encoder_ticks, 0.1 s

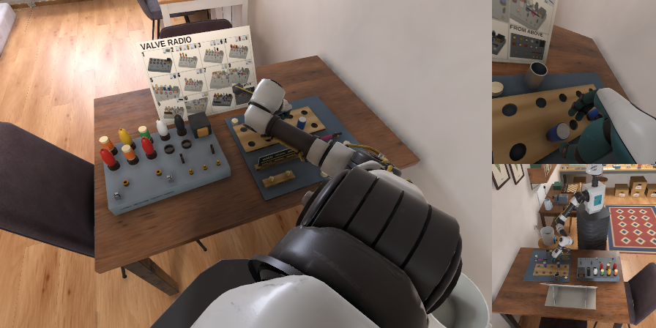R joints -1 50 95 13 -83 82, 383 -590 100, 0 0 -100, 25 -97 0, 43, tips 15 18 124, 24 76 125, 6 76 125, -9 40 66, -21 39 59. Torso joints 356. Base. Head -49 53. Camera 54 -62 698, 38 -45 -81, -75 -66 2
2031,2615,3123,2196,1101,2976,43,15,18,124,24,76,125,6,76,125,-9,40,66,-21,39,59,356,0,0,2048,1493,2646

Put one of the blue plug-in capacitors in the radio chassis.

2037,2596,3106,2178,1112,2967,43,15,18,125,24,76,125,6,76,125,-9,40,66,-22,39,60,356,0,0,2048,1492,2645
